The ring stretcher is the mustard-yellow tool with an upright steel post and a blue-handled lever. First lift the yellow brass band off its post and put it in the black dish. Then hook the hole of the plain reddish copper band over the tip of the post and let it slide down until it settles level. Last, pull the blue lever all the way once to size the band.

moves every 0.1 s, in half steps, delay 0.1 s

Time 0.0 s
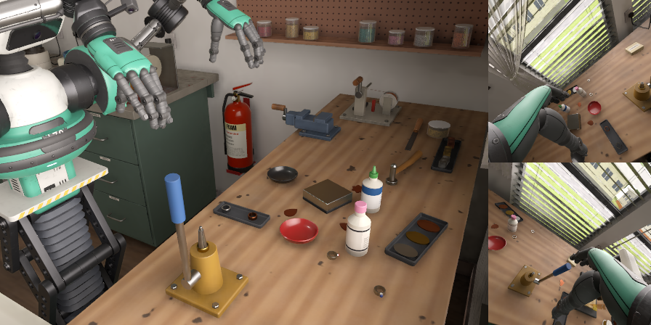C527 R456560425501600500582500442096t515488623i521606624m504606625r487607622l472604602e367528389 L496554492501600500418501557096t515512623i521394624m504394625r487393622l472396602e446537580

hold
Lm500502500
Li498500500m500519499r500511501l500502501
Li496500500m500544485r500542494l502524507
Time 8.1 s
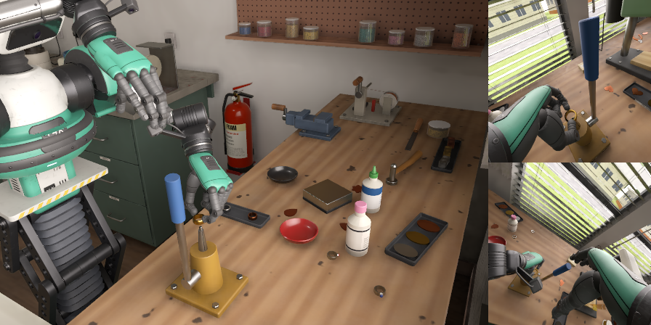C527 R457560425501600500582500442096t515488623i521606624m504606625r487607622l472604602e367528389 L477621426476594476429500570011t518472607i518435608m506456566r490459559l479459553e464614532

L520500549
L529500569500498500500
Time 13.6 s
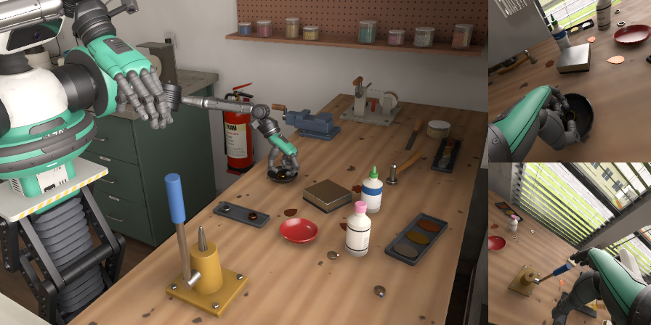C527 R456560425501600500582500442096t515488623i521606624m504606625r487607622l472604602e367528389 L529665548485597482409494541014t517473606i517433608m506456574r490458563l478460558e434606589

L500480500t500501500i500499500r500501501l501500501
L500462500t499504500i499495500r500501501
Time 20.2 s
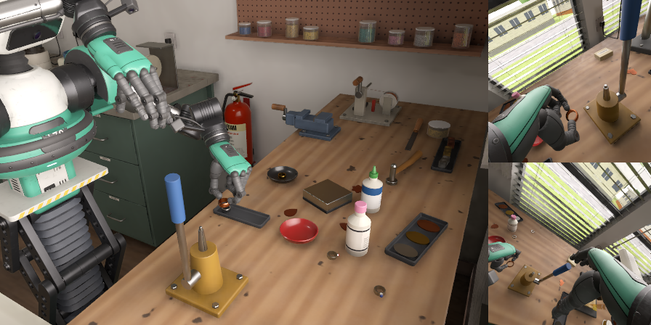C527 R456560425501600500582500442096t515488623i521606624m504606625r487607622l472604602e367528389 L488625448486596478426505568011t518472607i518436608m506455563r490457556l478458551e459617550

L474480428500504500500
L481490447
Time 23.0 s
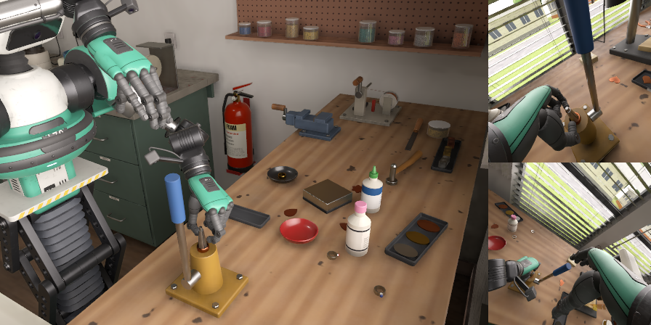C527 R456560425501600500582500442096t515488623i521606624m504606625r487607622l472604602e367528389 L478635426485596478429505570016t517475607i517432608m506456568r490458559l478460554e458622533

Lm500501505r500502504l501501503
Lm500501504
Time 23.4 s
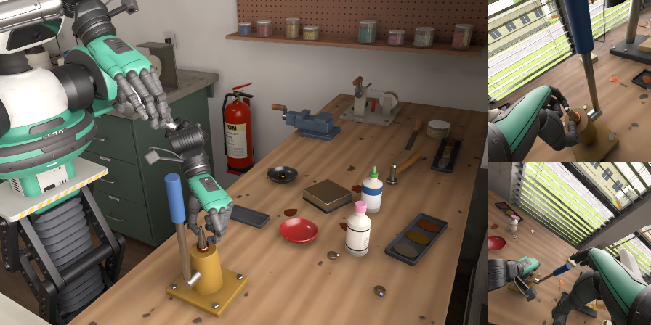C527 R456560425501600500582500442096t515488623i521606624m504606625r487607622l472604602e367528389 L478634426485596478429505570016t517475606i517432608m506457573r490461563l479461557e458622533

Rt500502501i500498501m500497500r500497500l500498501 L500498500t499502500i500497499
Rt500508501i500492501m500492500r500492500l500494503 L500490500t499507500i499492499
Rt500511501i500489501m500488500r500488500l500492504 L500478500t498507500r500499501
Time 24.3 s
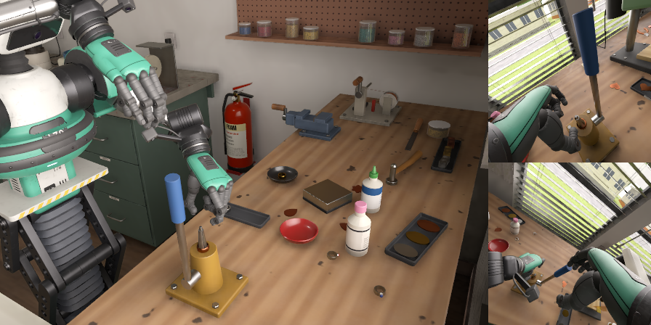C527 R457560423503600506582501443061t515509624i521584626m504586625r488585622l473591609e365530386 L479621428485596478429505570034t515487611i515418613m506457574r490460566l478461559e461618530

R512506458533496484500t500512499i500492499m500494499l500499500 L546482577t502510507
R513506460533496484500t499494500i500501500m500498500r500499500l500498500 L549484581t502506502i500495501
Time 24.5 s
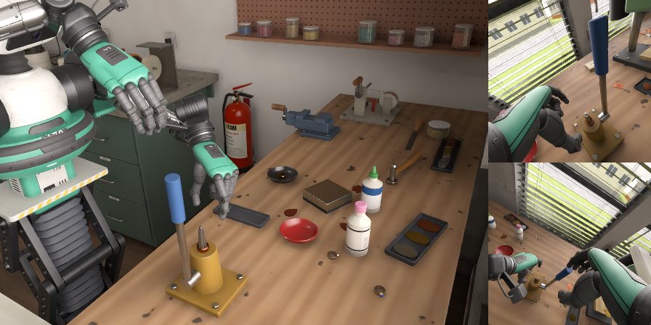C527 R459561419509598518583503445049t516518624i521580626m504584625r488583622l472586609e362535382 L483618434485596478429505570048t515496622i515409624m506457574r490460566l478461559e462616535

R513508460531496484500i500502500 L545486575t501503500i500497500
R513508460531496482500l500498500 L538490565500500500500t499501500
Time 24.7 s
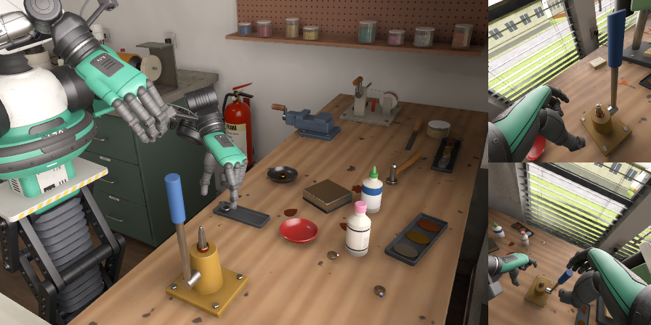C527 R460561415514594530584505446046t515519624i521578625m504581625r488583622l473586609e358540378 L488616443485596478429505570054t516501624i515406625m506457574r490460566l478461559e462615543

R512508458533496482500 L527492545
R512510456533496484500 L517494527
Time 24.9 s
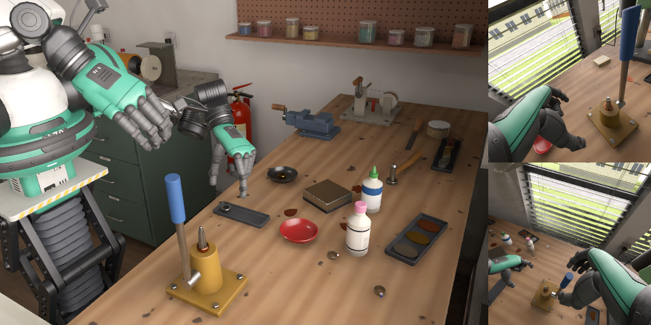C527 R462562411519589541585505448053t515514624i521581625m504582625r488583622l473584609e355545374 L492615450485596478429505570056t516502624i515404625m506457574r490460566l478461559e462614549

R512510456533496484500 L507498513
R513512460533496484500
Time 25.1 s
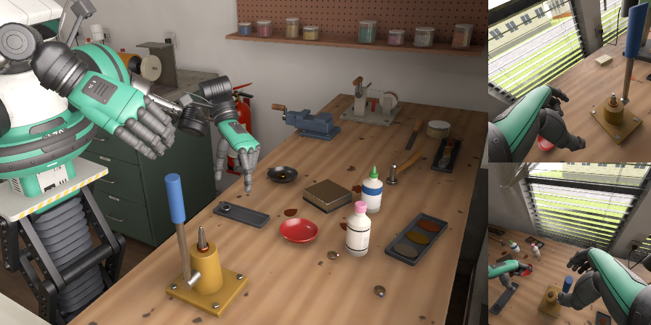C527 R464562407524582552587506450054t514513624i521581625m504582625r488583622l472584609e352551372 L494614454485596477429505570056t515502624i515404625m506457574r490460566l478461559e461613551

R514518466533496484500
R518526473531498484500
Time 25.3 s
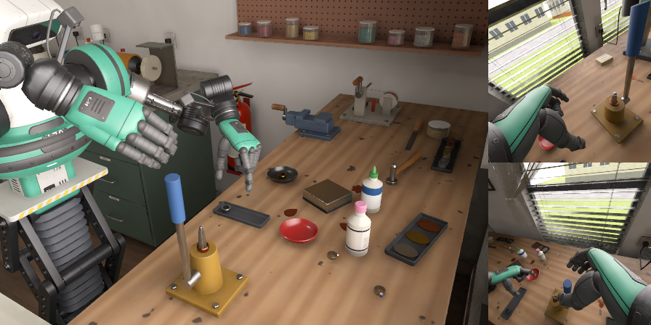C527 R465563403527574562588507453054t514513624i521582625m504582625r488583622l472584609e350556370 L494614454485596478429505570056t515502624i515404625m506457574r490460566l478461559e461613552

R518538491526498488500
R518546508518498491500e499528496
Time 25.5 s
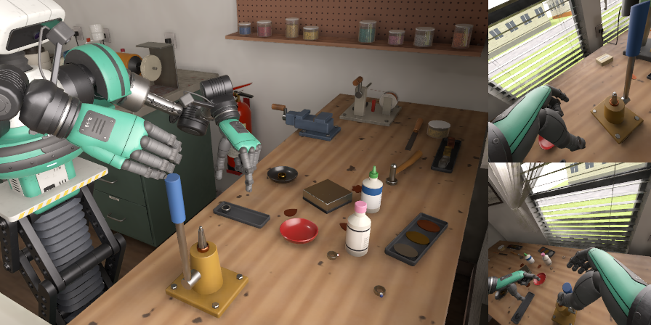C527 R467566400531564570589507455054t514513624i521582625m504582625r488583622l472584609e349561369 L494614454485596478429505570056t515502624i515404625m506457574r490460566l478461559e461613552

R514540517509500496500
R508526517503500497500
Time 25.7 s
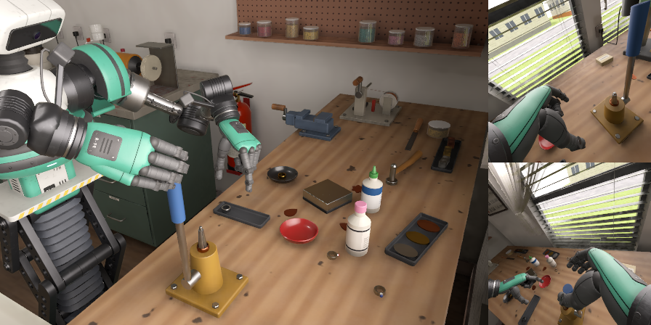C527 R469570401532558575590508456054t514513624i521582625m504582625r488583622l472584609e349564369 L494614454485596478429505570056t515502624i515404625m506457574r490460566l478461559e461613552

R503514512 L500500500
hold
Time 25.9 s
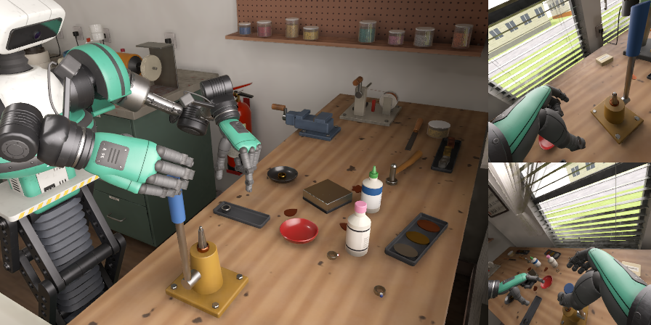C527 R471573403533556576590507456054t514513624i521582625m504582625r488583622l472584609e349565369 L495614454485596478429505570056t515502624i515404625m506457574r490460566l478461559e461613552

hold
hold
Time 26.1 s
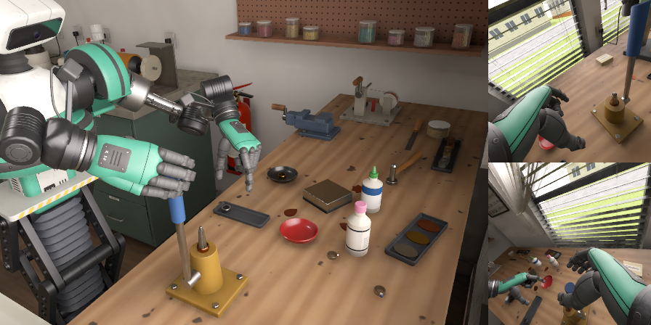C527 R471574403533556576590507456054t514513624i521582625m504582625r488583622l472584609e350565369 L495614454485596478429505570056t515502624i515404625m506457574r490460566l478461559e461613552

R501508504
R500518510
R500536518
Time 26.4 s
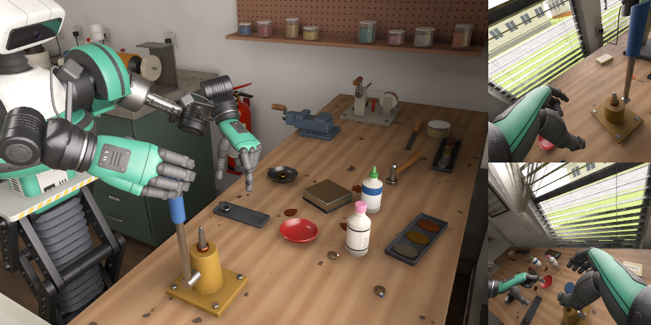C527 R471574403533556576590507456054t514513624i521582625m504582625r488583622l472584609e350566369 L495614454485596478429505570056t515502624i515404625m506457574r490460566l478461559e461613552

R501550522
R501556520
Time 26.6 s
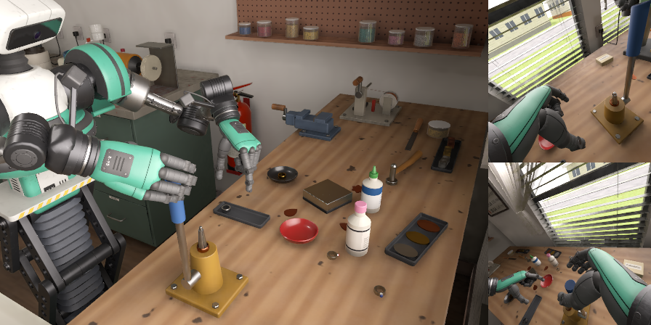C527 R471578405533556576590507456054t514513624i521582625m504582625r488583622l472584609e349567368 L495614454485596478429505570056t515502624i515404625m506457574r490460566l478461559e461613552

R500554518t501503500i500497500m500497500r500497500l500498500
R499550513t501509500i500492500m500492500r500492500l500492500
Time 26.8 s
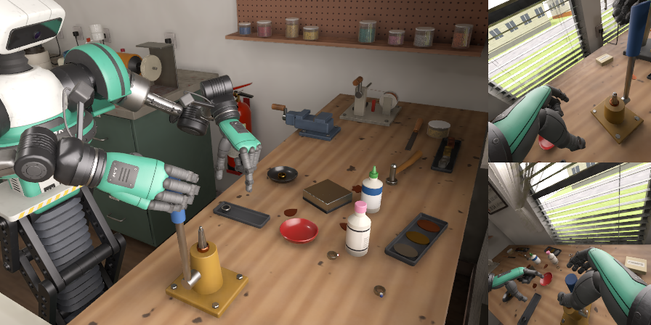C527 R471584407533556576590507456054t514513624i521582625m504582625r488583622l472584609e349569368 L495614454485596478429505570056t515502624i515404625m506457574r490460566l478461559e461613552

R498546509t500512500i500488500m500488500r500488500l500489500
R499536506t500511500i500489500m500488500r500488500l500489500
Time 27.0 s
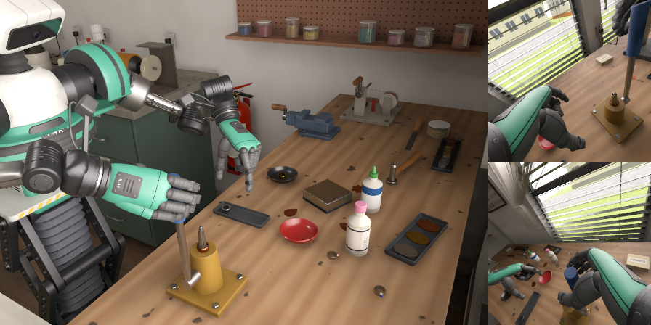C527 R471590409533556576590507456048t515515624i521579625m504579625r488580622l472581609e349570368 L495614454485596478429505570056t515502624i515404625m506457574r490460566l478461559e461613552

R497524505t500509498i500495499m500498499r500494500l500495500
R490512509497500495500t500498500i500498500m500499500l500499500
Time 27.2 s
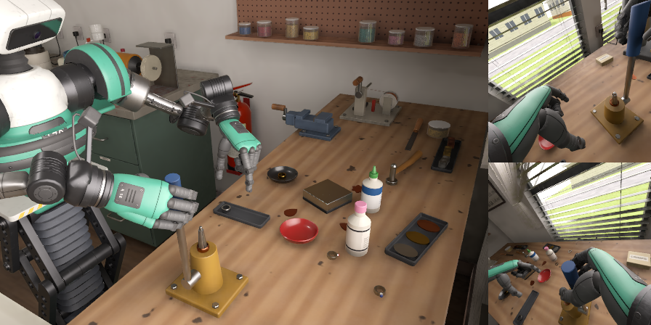C527 R471594410533556576590507456032t515523624i521571625m504571625r488571622l472574609e349572368 L495614454485596478429505570056t515502624i515404625m506457574r490460566l478461559e461613552

R477504514491498490500t500501500i500499500m500498500r500499500l500498500e472492496
R459500526487496481500t501511498i500492499m500494499r500497499 Le503496503
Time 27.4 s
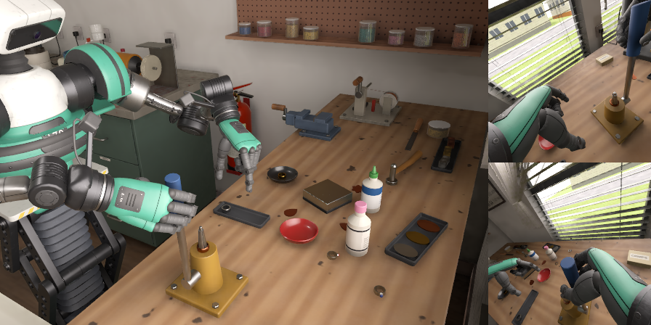C527 R470596410534556576590506456028t515527623i521569625m504571625r488570622l472572609e348572368 L495614454485596478429505570056t515502624i515404625m506457574r490460566l478461559e461613552

R445502536483496473500t503529490i499484495m500489496l500494500
R434504543483494471500t504535485i499481493m500486495r501493498
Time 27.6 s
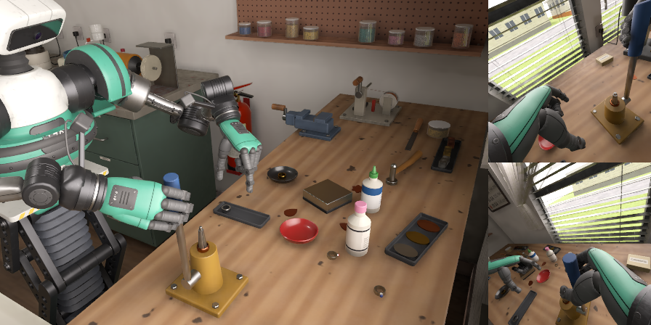C527 R467596412537557573590497457027t515527624i521567625m504572626r487573622l472571609e344571368 L495615454485596478429505570056t515502624i515404625m506457574r490460566l478461559e462612552

R431510546481494472500t502519492i500489496m500489497
R432514543480494470500t498482506i501509503m500498501r500496500l500503500
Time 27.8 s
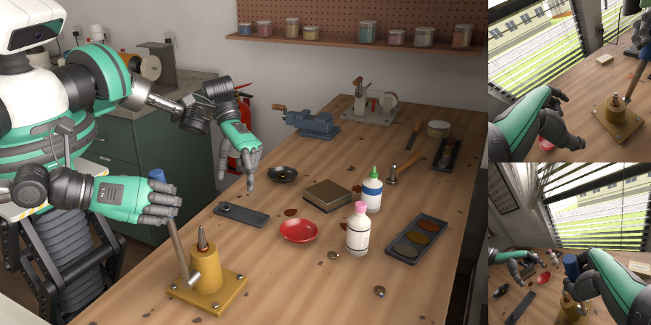C527 R462596416542558570590484459008t517542619i520560623m504569625r487571622l472567610e337572368 L495614454485596478429505570056t515502624i515404625m506457574r490460566l478461559e462612552

R434520543480494470500t498478506i501511504m501497501
R438524542483494471500t497476505i500511503r500495500
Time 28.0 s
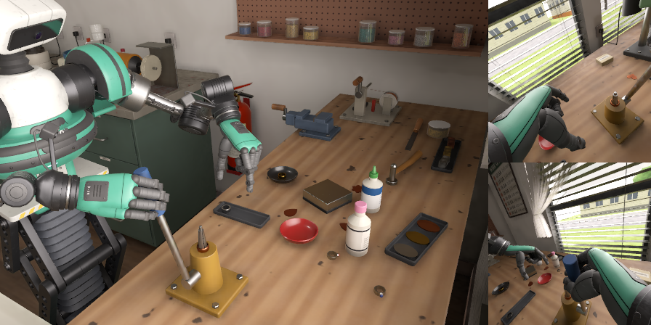C527 R455598419547558566588471462009t517541620i521560623m504570625r487571622l472567610e330575368 L495614454485596478429505570056t515502624i515404625m506457574r490460566l478461559e462612552

R442526541483494473500t499492501i500504501m501495499
R453526536485494479500t500502500i500499500m500493498r501492499
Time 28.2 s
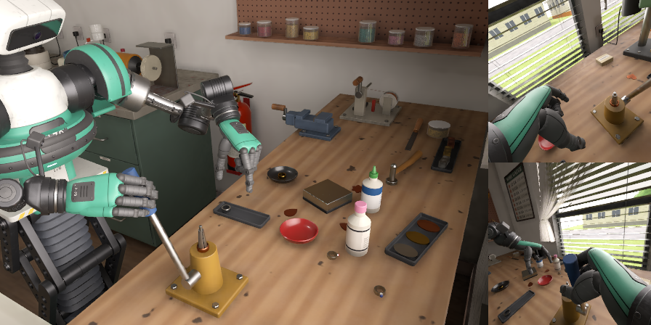C527 R449600423553557562585459466032t515523625i521569626m504572627r487572623l472570610e324580370 L495614454485596478429505570056t515502624i515404625m506457574r490460566l478461559e462612552

R466522531488494484500t501506499i500497499m500492497
R474518527491494488500r502491498
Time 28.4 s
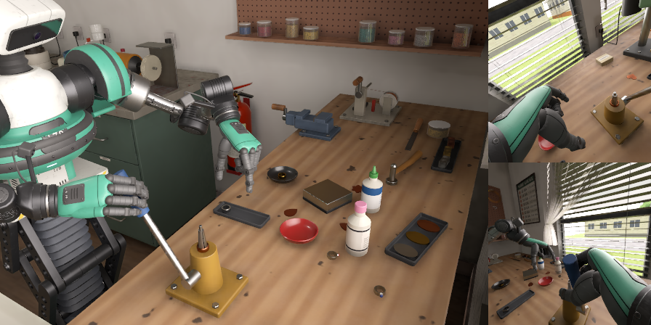C527 R444603425557557560581450470034t514522625i521570626m504571627r486572623l472570610e319585372 L495614454485596478429505570056t515502624i515404625m506457574r490460566l478461559e462612552

R475518523493496487500m500493497r502490498
R472520519493498487500r502488497
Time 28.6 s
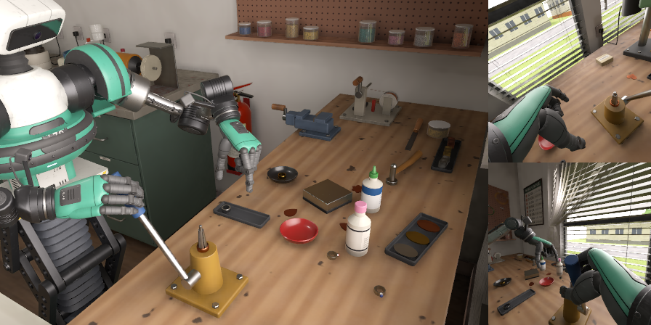C527 R442604428559556559579445474027t515526625i521568625m504568626r487573623l472570610e316589373 L495614454485596478429505570056t515502624i515404625m506457574r490460566l478461559e462612552

R466526521490498484500
R464532521487498481500r501487496
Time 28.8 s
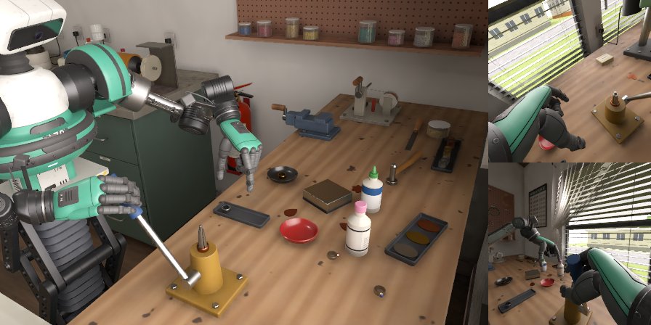C527 R440606430561555557576440476025t515526624i521567625m504566625r488573623l472570610e313595377 L495614454485596478429505570056t515502624i515404625m506457574r490460566l478461559e462612552

R461538524485498479500r501486496
R455548527482496476500m499498499r501485495
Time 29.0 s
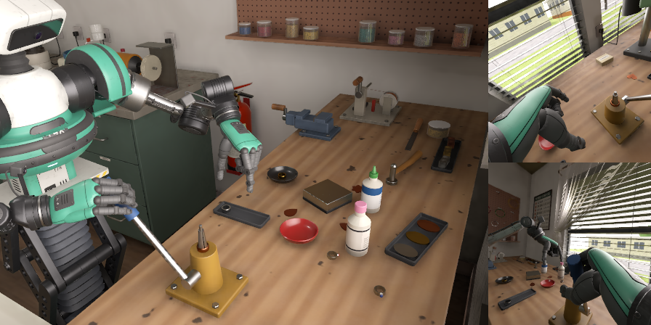C527 R437609431564553555572433480025t515526624i521567625m504565625r488573623l472570610e309602381 L495614454485596478429505570056t515502624i515404625m506457574r490460566l478461559e462612552

R451560528481496474500m499499500r501485495
R453570526482498476500r501484495
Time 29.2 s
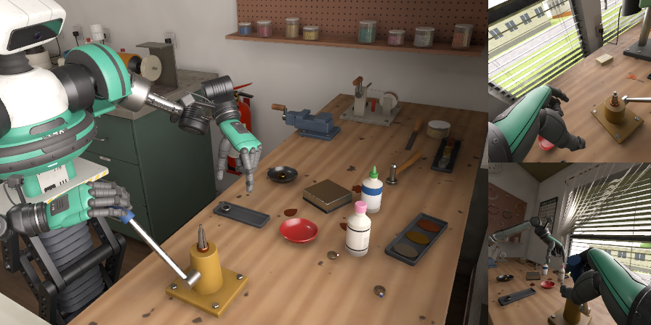C527 R433614434568551552566426486025t515526624i521567625m504565624r488572622l472570610e304607387 L495614454485596478429505570056t515502624i515404625m506457574r490460566l478461559e462612552

R458568523483498481500m500501500
R467558516489498488500m500501500r501483495
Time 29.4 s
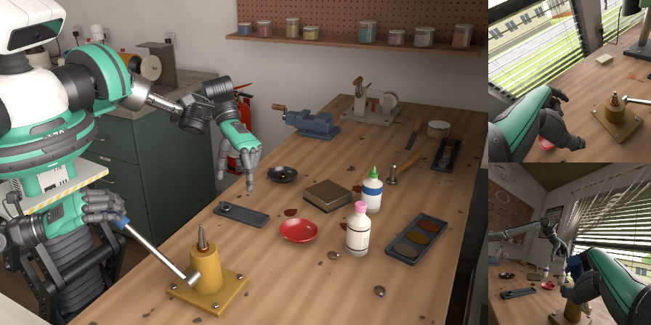C527 R428620436573547550558419492025t515526624i521567625m503565624r487572622l472570610e299610393 L495614454485596478429505570056t515502624i515404625m506457574r490460566l478461559e462612552

R476550512492500494500r502479494
R480546509495500497500m501500500r502477493
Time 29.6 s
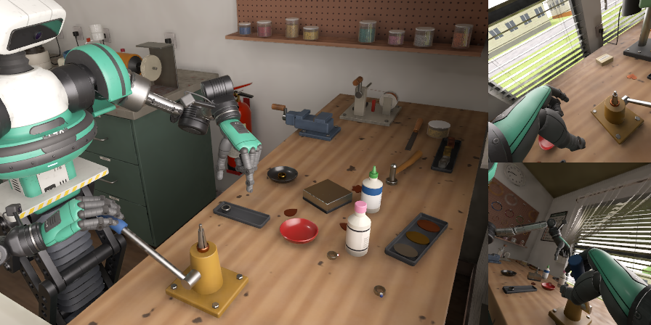C527 R426625438575545548553415497026t515526624i521568625m503567625r486576623l472571610e297610394 L495614454485596478429505570056t515502624i515404625m506457574r490460566l478461559e462612552

R482546509498500499500r503475493l501498499
R483544508498502499500i500498500r503473492l502497499
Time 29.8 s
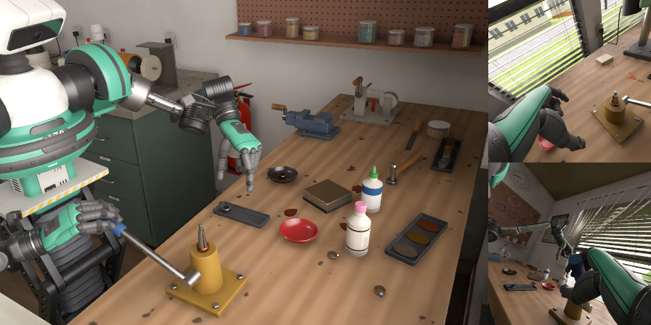C527 R424628439576544547550413500027t515526624i521569625m504567625r486577623l471572610e297610395 L495614454485596478429505570056t515502624i515404625m506457574r490460566l478461559e462612552

R485540508498502500500r503471491l502496499
Ri500497500r503469490l502495500
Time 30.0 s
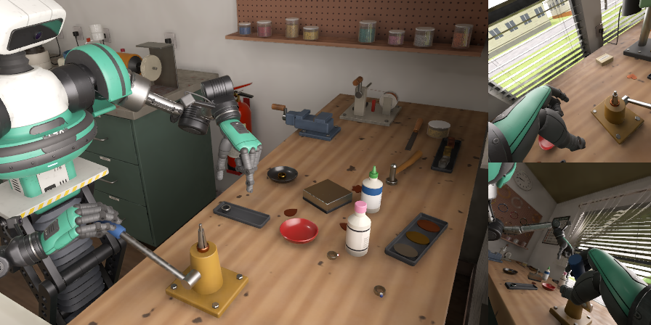C527 R423630439578543546547412502027t515526624i521569625m504567625r486578623l472573609e297611396 L495614454485596478429505570056t515502624i515404625m506457574r490460566l478461559e462612552

R489528505r503468489
Ri500496500r503466488l503494500
